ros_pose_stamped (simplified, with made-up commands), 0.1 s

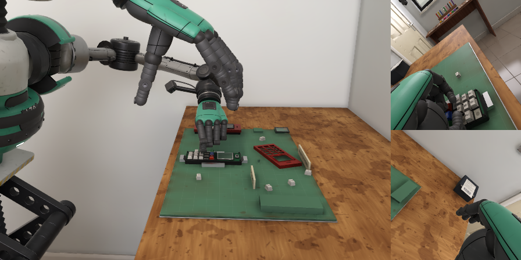R 496 -249 255, 0 0 -100, 100 0 0, 96, tips 15 -12 123, 21 106 124, 4 106 125, -13 107 122, -28 104 102. L 501 138 24, -1 -26 -97, -8 96 -26, 6, tips 17 -32 106, 18 -62 108, 7 -43 73, -10 -40 65, -21 -40 59. Base. Camera 540 -726 365, -6 95 -31, 100 7 0
right_pose: {position: {x: 0.4963, y: -0.2488, z: 0.2555}, orientation: {x: -0.707, y: -0.707, z: 0.000, w: 0.000}}
right_gripper: {position: 0.0960}
right_thumb: {thumb_x: 0.0149, thumb_y: -0.0120, thumb_z: 0.1231}
right_index: {index_x: 0.0211, index_y: 0.1056, index_z: 0.1242}
right_middle: {middle_x: 0.0039, middle_y: 0.1063, middle_z: 0.1253}
right_ring: {ring_x: -0.0125, ring_y: 0.1067, ring_z: 0.1216}
right_little: {little_x: -0.0282, little_y: 0.1044, little_z: 0.1022}
left_pose: {position: {x: 0.5015, y: 0.1383, z: 0.0237}, orientation: {x: 0.040, y: -0.991, z: 0.131, w: 0.008}}
left_gripper: {position: 0.0059}
left_thumb: {thumb_x: 0.0174, thumb_y: -0.0319, thumb_z: 0.1062}
left_index: {index_x: 0.0177, index_y: -0.0622, index_z: 0.1082}
left_middle: {middle_x: 0.0066, middle_y: -0.0433, middle_z: 0.0734}
left_ring: {ring_x: -0.0101, ring_y: -0.0404, ring_z: 0.0652}
left_little: {little_x: -0.0212, little_y: -0.0395, little_z: 0.0588}
base: {forward: 0.0000, left: 0.0000, turn_left: 0.000}

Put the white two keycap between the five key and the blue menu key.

right_pose: {position: {x: 0.4963, y: -0.2489, z: 0.2555}, orientation: {x: -0.707, y: -0.707, z: 0.000, w: 0.000}}
left_pose: {position: {x: 0.5011, y: 0.1391, z: 0.0363}, orientation: {x: 0.040, y: -0.991, z: 0.131, w: 0.008}}
left_gripper: {position: 0.0063}
left_thumb: {thumb_x: 0.0173, thumb_y: -0.0319, thumb_z: 0.1062}
left_index: {index_x: 0.0175, index_y: -0.0621, index_z: 0.1081}
left_middle: {middle_x: 0.0065, middle_y: -0.0435, middle_z: 0.0735}
left_ring: {ring_x: -0.0102, ring_y: -0.0398, ring_z: 0.0656}
left_little: {little_x: -0.0212, little_y: -0.0386, little_z: 0.0598}
base: {forward: 0.0001, left: -0.0001, turn_left: 0.000}
